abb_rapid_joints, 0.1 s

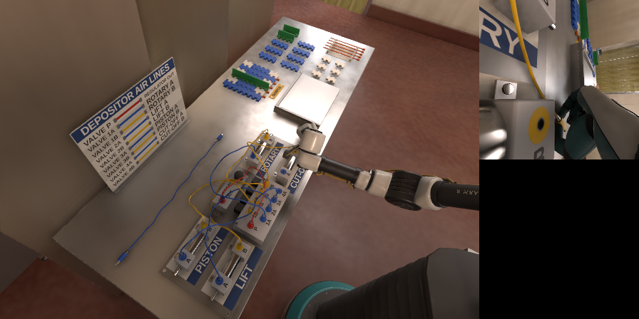R joints 22 26 59 -25 -77 40, 412 -590 849, -46 -32 -83, 56 -83 1, 3, tips 17 33 105, 18 58 106, 6 44 72, -10 40 64, -21 40 58. Torso joints 411. Base. Camera 566 177 1688, 10 -58 -81, -96 -26 7
MoveAbsJ [21.8,25.9,59.1,-25.3,-77.3,40.5], vmax, fine, tool0;
g_MoveTo 2.6;
Set_thumb [17.1,33.4,105.4];
Set_index [18.5,58.4,106.5];
Set_middle [6.3,43.6,71.7];
Set_ring [-10.0,40.0,63.6];
Set_little [-21.0,39.6,57.9];
Set_torso [411.3];
Set_base [0.0,0.0,0.0];

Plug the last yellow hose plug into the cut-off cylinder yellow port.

MoveAbsJ [21.7,26.0,60.0,-24.8,-78.2,39.8], vmax, fine, tool0;
g_MoveTo 0.0;
Set_thumb [18.0,41.0,102.4];
Set_index [19.5,50.4,103.5];
Set_middle [6.3,43.6,68.7];
Set_ring [-9.9,40.0,60.6];
Set_little [-20.3,39.1,56.0];
